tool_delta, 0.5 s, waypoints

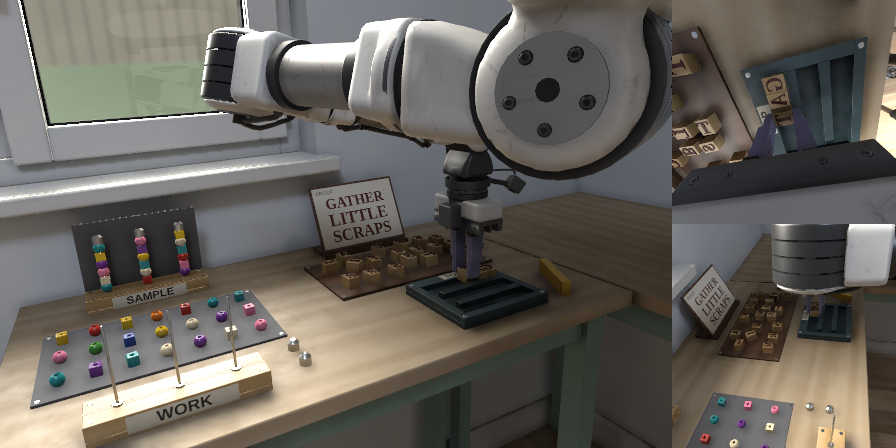R 198 303 755, 0 100 0, 43 0 -90, 25. Base. Camera 336, -2 27 96, 100 6 0

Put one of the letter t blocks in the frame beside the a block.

R504500508500500500489 B500500500
